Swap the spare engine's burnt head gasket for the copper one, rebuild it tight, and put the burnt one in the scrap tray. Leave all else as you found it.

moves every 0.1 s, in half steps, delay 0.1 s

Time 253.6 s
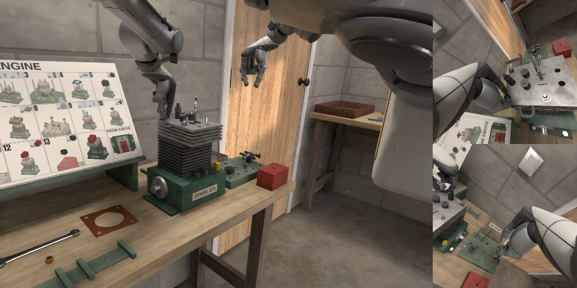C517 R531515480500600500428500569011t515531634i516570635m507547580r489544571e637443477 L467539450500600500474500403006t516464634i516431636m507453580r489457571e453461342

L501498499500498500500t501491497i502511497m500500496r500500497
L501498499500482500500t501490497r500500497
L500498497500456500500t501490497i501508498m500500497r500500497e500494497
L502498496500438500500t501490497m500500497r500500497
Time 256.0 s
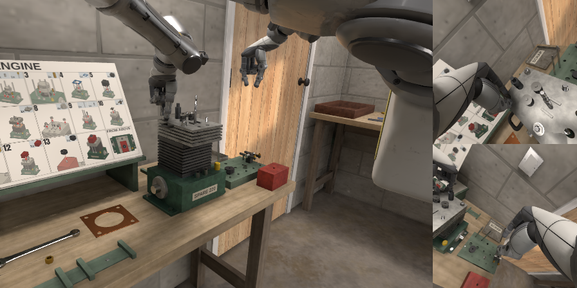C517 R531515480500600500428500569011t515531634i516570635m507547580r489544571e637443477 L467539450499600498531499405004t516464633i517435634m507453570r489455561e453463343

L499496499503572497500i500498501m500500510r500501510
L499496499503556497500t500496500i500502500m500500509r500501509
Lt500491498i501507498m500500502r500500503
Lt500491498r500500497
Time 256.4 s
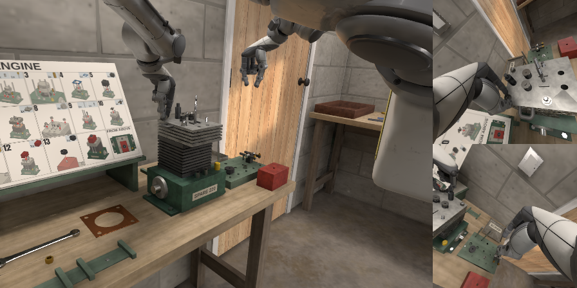C517 R531515480500600500428500569011t515531634i516570635m507547580r489544571e637443477 L467539450500600500477500403005t516464633i517434635m507453577r489456568e453459343

L503498497500502500500t501491497i501506498m500500497r500500497
Lt500493499i500505499m500500497r500499497
L501498499500498500500t500495499i500503499m500500497r500499497
L500498497500484500500t500494498i500504499m500500497r500499497
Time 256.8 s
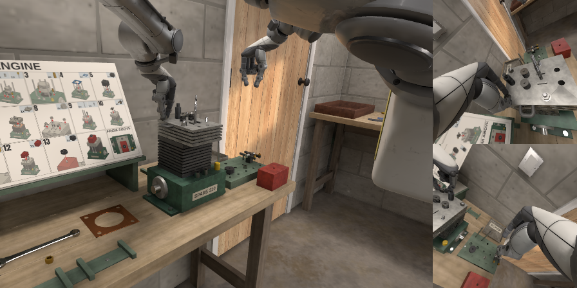C517 R531515480500600500428500569011t515531634i516570635m507547580r489544571e637443477 L467539450500600500473500404002t516463633i517437634m507453574r489456565e453460342

L502498496500460500500t500493498m500500497r500499497e503488500
L503500497500442500500t501492498i501505499m500500497e492520491
L503500497500430500500t500491498i501507498m500499498r500499498e485554493
L501498499500414500500t500490497m500499498
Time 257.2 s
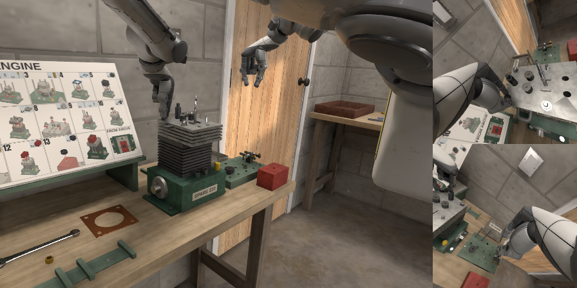C517 R531515480500600500428500569011t515531634i516570635m507547580r489544571e637443477 L467539450500600499498499400002t516463634i517437634m507453570r489454561e453460342

L501498499501400501500t500491497i501508497
L501498499501394501500t500491497i501509497
L503500500501394501500t500490497e535508575
L501500499499394501500t500490497
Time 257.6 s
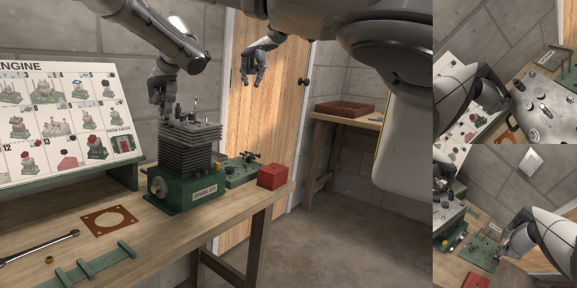C517 R531515480500600500428500569011t515531634i516570635m507547580r489544571e637443477 L467539450501600500562499422002t517462634i517437634m507452568r489454560e453467346

L501498499497394503500t500490497
L501498499496396501500t500490497i501508498e563500592
L503498497497410503500t500493498i501505498e561492579
L503498497497450503500t500498500i500501500
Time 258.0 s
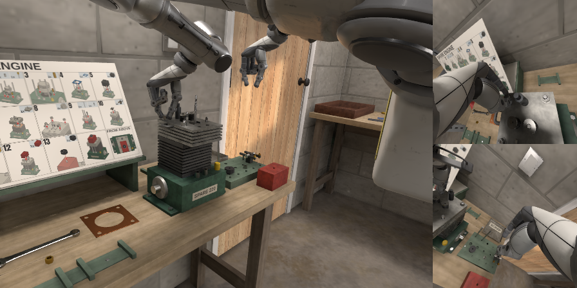C517 R531515480500600500428500569011t515531634i516570635m507547580r489544571e637443477 L467539450501600501599499486002t516462634i517437634m507452568r489454560e463467363

L502498496499500501500t500501500i500500499
L499498496499552499500i500500499
L499498496500576500500t500501500
L500498494500552500500t500501500i500499500e475496465
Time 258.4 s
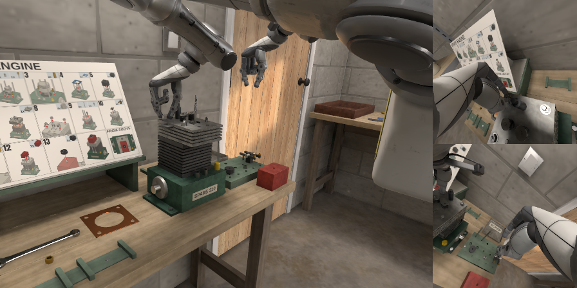C517 R531515480500600500428500569011t515531634i516570635m507547580r489544571e637443477 L467539451500600500600500492004t516463634i517436634m507452568r489454560e465466365

L503500494500518500500
hold
hold
L497498497500544500500i500501500
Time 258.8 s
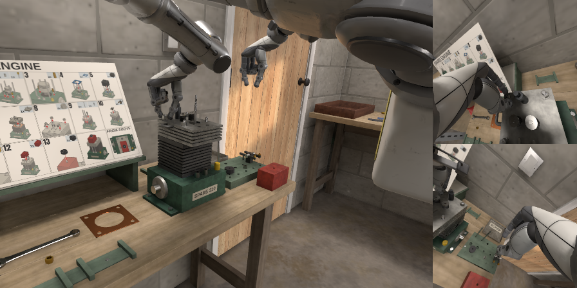C517 R531515480500600500428500569011t515531634i516570635m507547580r489544571e637443477 L467539450500600500595500470005t516464634i517434634m507452568r489454560e462465360

L499498496500586500500e459500434
L499498493501604499500t500501500m500500501r500501501
L500498494501606499500m500500502r500501503
L499498496501606499500t500501500e475498444
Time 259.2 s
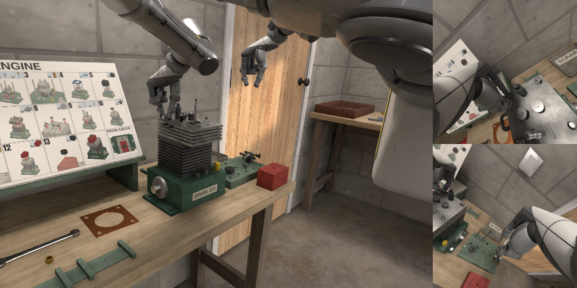C517 R531515480500600500428500569011t515531634i516570635m507547580r489544571e637443477 L467539450500600499570500428005t516465634i517435634m507452568r489454560e455465350

L500498497501604499500m500500502
L500498497501592499500e503464489
L499498499503578497500m500500502r500500501
L497496497503566497500i499498501m499501510r500502508e501508507
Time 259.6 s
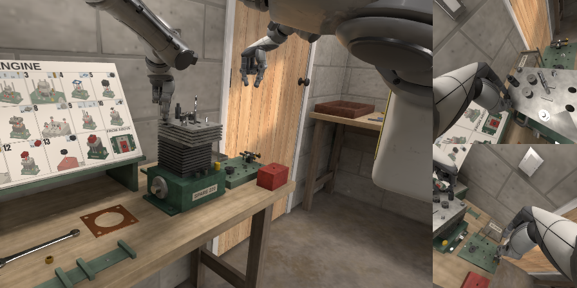C517 R531515480500600500428500569011t515531634i516570635m507547580r489544571e637443477 L467539450499600499504499400006t516465634i517434634m507452570r489455563e453461342

L500496497501538499500t501497500i500501501r500502508
L500498497501510499500i500502501
L501498499500502500500t500499500i500504500
L503498497500504500500t500502500i501505500
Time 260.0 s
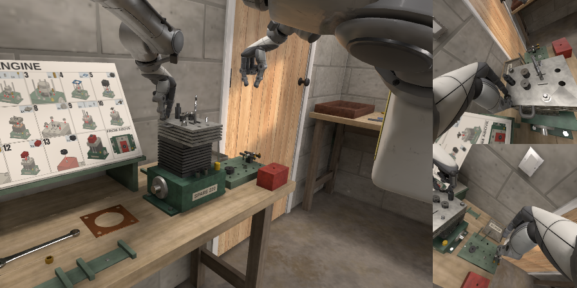C517 R531515480500600500428500569011t515531634i516570635m507547580r489544571e637443477 L467539450500600500475500403004t516464634i517434636m507453580r489457571e453461342

L503498497500500500500t500499500i500502500
L500498497500490500500t501494499i501505498m500500499r500500499
L499500496500466500500t501489497i501509496m500500496r500500497
L500500494500444500500t501490497e500496500
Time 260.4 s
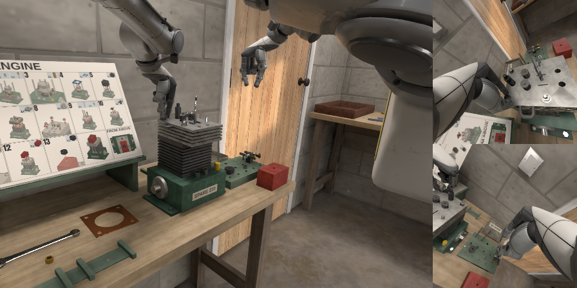C517 R531515480500600500428500569011t515531634i516570635m507547580r489544571e637443477 L467539450500600500476500403004t516465634i517437636m507453580r489457571e453461342

L502498496500430500500t501490497i502510497m500500497r500500497
L500498497500416500500t501490497m500500497r500500497
L500498497500402500500t501491497m500500497r500500497
L501498499501396501500t500491497i501511496m500500497r500499497
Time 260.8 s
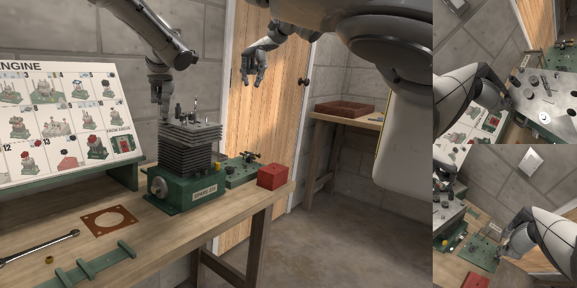C517 R531515480500600500428500569011t515531634i516570635m507547580r489544571e637443477 L467539450500600499525499403002t516463634i518437635m507453575r489457567e453461342

L501498499501394501500t501491497m500500497r500499497e533506570
L503498497499394501500t501490497m500500497r500499497
L503498497499394501500t500490497i501509497m500500497r500499497e554502589
L503498497497396503500t500490497m500500497
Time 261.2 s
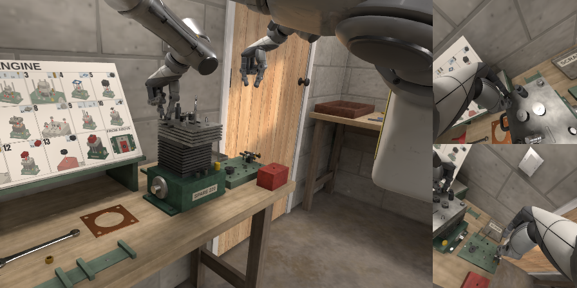C517 R531515480500600500428500569011t515531634i516570635m507547580r489544571e637443477 L467539450501600501585499447002t516464634i517438635m507452571r489456563e458463354

L502498496497402503500t500492498i501507498
L504498496496440501500t500497499i500502499m500500501r500500501
L504498496497490500500t500501500i500499500m500500502e514500517
L502498496499544501500
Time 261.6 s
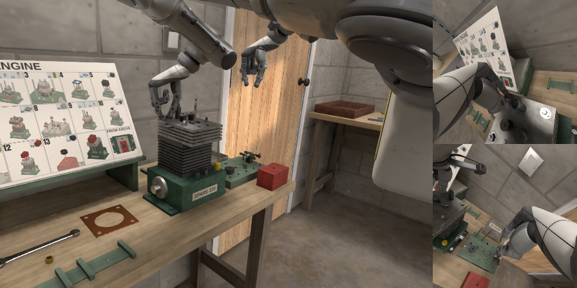C517 R531515480500600500428500569011t515531634i516570635m507547580r489544571e637443477 L467539451500600501600500508003t516463634i517437635m507452569r489455561e468465368

L500498494500584500500t500502500
L500500494500602500500i500500499e448496425
L500500494500606500500t500501500i500499500
L502498496501606499500
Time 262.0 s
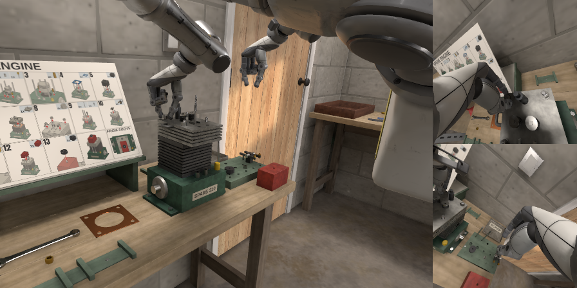C517 R531515480500600500428500569011t515531634i516570635m507547580r489544571e637443477 L467539450500600500592500460005t516465634i517436635m507452571r489455562e461463358

L502498496500606497500e461504427
L500498494500606497500
L499498496501604499500e488482464
L499498496503592497500e505466490
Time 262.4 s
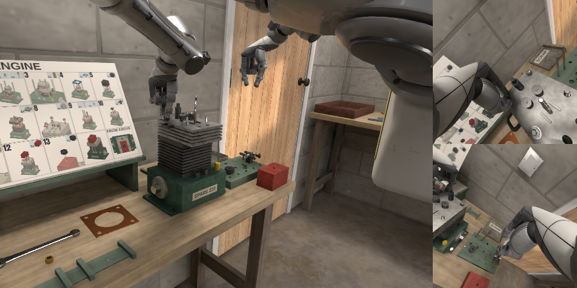C517 R531515480500600500428500569011t515531634i516570635m507547580r489544571e637443477 L467539450499600498538499408006t516465634i517433636m507452571r489455562e453462344

L500498497503578497500i500503499
L503498500503566497500t500500501i501503499m500501509r500502509e500514508
L503498500501538499500t501497501
Li500499500m500500507
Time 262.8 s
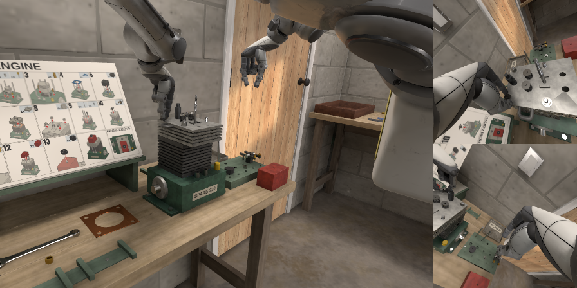C517 R531515480500600500428500569011t515531634i516570635m507547580r489544571e637443477 L467539450499600500480500402006t516466634i517434635m507453573r489456564e454458343

Lt500497499i500502500
L502498496500504500500t500494497i500506498m500500498r500499499
L503498497500502500500t501493497i501507498m500500496r500500497
L501498499500492500500t500491498i501508498r500500497
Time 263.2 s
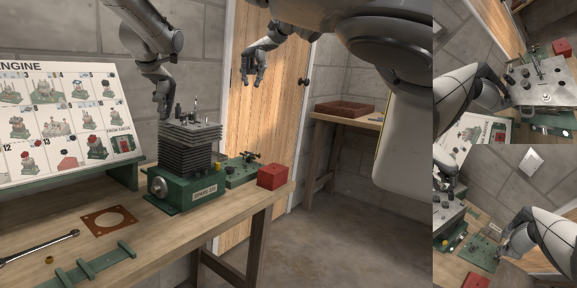C517 R531515480500600500428500569011t515531634i516570635m507547580r489544571e637443477 L467539450500600500474500404003t516464634i517435635m507453579r489457570e453460343

L500498497500468500500t500491498i501508498m500500497r500500497
L502498496500448500500t501489497i501509497m500500497r500500497e500498500
L503498497500436500500t501489497m500500497r500500497e486542491
L500500497501420499500t501490497m500500497r500499497
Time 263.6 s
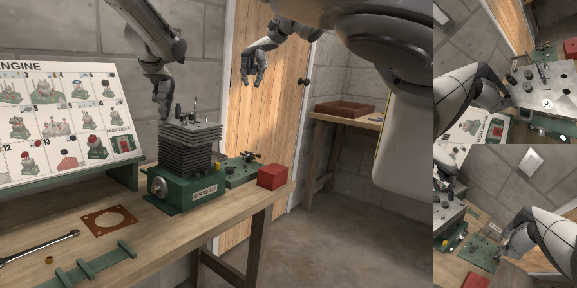C517 R531515480500600500428500569011t515531634i516570635m507547580r489544571e637443477 L467539450500600499494499400001t516462634i517437635m507453575r489456566e454458342

L500498497503404500500t500490497m500500497r500499497
L501498499501396501500t500491497m500500497r500499497
L501498499500394503500t500491497m500500497
L501498499499394501500t500491497m500499497r500499498e542504582
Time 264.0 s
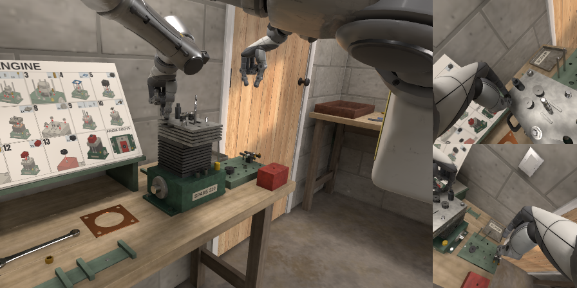C517 R531515480500600500428500569011t515531634i516570635m507547580r489544571e637443477 L467539450501600500556500417001t517462634i517437634m507453571r489455562e453466346

L501498499499394501500t500490497r500498499
L503498497499396501500t500490497m500499499e557506589
L503498497497398503500t500491498i501507498e566496587
L503498497496432501500t500497499i500503499r500501500
